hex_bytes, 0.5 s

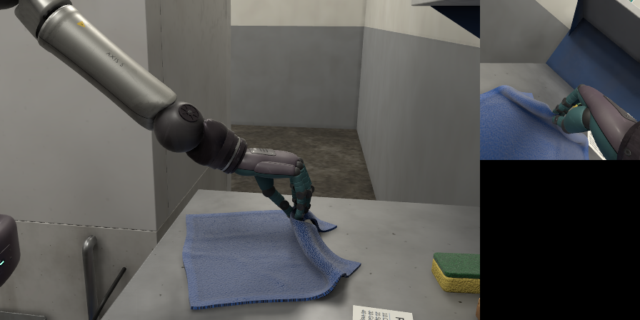R 92 301 747, 39 92 5, 91 -39 11, 0, tips 16 39 125, 22 53 127, 6 51 126, -13 47 121, -28 49 110. Camera 375, 0 28 96, 100 0 0

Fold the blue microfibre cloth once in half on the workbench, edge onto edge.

7F24CC7AB800800800FFF800800800800800800800800800800800800800800800
